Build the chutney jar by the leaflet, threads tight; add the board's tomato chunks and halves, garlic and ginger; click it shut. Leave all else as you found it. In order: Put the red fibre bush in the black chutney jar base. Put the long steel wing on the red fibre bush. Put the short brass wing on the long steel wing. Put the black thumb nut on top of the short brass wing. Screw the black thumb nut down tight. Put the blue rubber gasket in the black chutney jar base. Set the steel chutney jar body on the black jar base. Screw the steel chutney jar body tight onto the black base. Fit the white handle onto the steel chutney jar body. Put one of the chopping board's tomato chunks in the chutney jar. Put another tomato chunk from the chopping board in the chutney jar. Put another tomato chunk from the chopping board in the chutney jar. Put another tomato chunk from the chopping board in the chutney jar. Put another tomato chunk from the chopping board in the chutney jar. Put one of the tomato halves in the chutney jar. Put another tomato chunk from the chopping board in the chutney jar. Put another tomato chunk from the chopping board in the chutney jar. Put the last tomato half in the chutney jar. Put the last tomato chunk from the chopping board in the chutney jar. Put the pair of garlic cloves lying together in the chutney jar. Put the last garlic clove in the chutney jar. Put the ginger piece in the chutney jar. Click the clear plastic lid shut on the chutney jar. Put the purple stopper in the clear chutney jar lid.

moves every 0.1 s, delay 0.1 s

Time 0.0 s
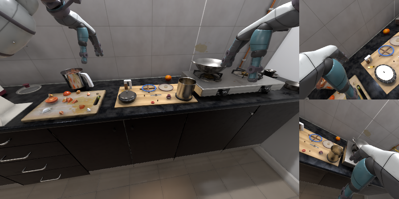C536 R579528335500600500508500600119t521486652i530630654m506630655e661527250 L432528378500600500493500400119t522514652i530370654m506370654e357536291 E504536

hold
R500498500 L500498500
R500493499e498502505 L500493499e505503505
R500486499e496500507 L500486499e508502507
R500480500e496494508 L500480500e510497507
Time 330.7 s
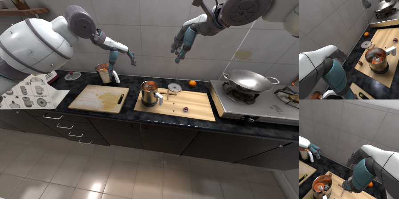C547 R537542361463591517507484599051t521522653i534594655m509594654e650500257 L468571379500600500428500431119t521522647i530365650m506364651e360557305 E510547

R543469492505508515500 L539487514500511500500t500499500
R543469491505508516500 L541491513500511500500t500490504i500503501m500502500
R542469491505508516500e523520453 L543494514501511501500t500481506i500510503m500506501
R542468491505508516500e519519455 L545500514501512501500t500477506i500514505m500508502
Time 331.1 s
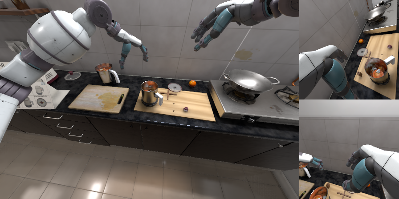C547 R555528358446579530522480595051t521522653i534594655m509594654e661509237 L485566384499600500417499444119t522514650i530369651m506367651e375558318 E510547

R541468491505508516500e515518458 L548505515500513502500t500507498i500494498m500497500
R542469492505508516500e513518459 L550510515500514502500t500511498i500492498m500496500
R541469492505508516500 L552512515500514502500t500516497i500489497m500493499
R534475493504506513500 L551513515500514502500t500506498
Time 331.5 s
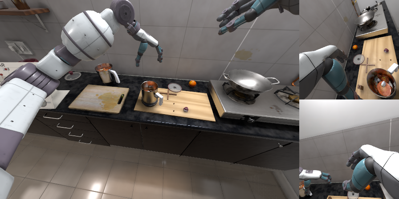C547 R574512354433560543540480589051t521522653i534594655m509594654e666517220 L509570391496600499407496464119t521518649i530365651m506365652e395559330 E510547

R519486496503503507500 L551514515501514502500e550499521
R506495499501501503500 L550514516501514502500
L550513516500514502500
R499500501 L549515515500514502500
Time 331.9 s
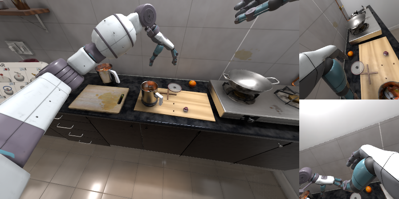C547 R577510353431557545542480589051t521522653i534594655m509594654e667520215 L530576398493600500401493485119t521519648i530364651m506364652e419559338 E510547

L547517514501514502500
R501500499 L540521511501512502500
L531525508501508501500
L521529506501504500500e521506501
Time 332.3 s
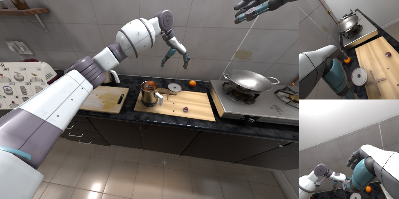C547 R577510353431557545542480589051t521522653i534594655m509594654e667520215 L544584402491600501400491499119t521520648i530364651m506364652e439559341 E510547

L514532505
L510534504
L508537503
L507538502
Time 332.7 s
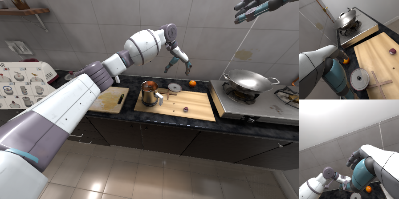C547 R577510353431557545542480589051t521522653i534594655m509594654e667520215 L550599404491600501400491500119t521520648i530364651m506364652e444565340 E510547

L506539502
L505532501
L503517501
L501506500
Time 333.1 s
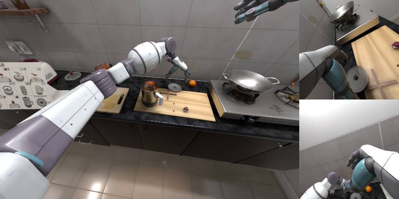C547 R577510353431557545542480589051t521522653i534594655m509594654e667520215 L552611404491600501400491500119t521520648i530364651m506364652e446571338 E510547

hold
hold
hold
hold
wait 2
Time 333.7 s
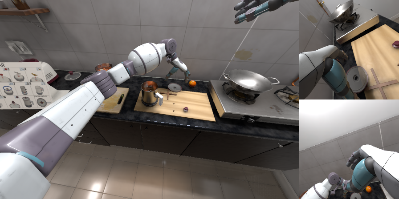C547 R577510353431557545542480589051t521522653i534594655m509594654e667520215 L552612404491600502400491500119t521520648i530364651m506364652e446572338 E510547

R501500500 L500499501
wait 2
R500501501
hold
Le499495502
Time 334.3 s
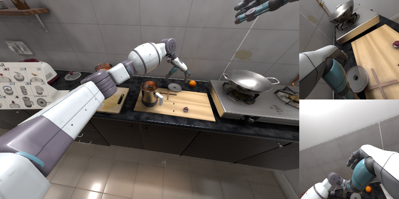C547 R577510354431557545542480589051t521522653i534594655m509594654e667520215 L552612405491600502400491500119t521520648i530364651m506364652e446571338 E510547

Le495486504
Le492477506
L500500500e492474506
L500500500500500500500e493473506
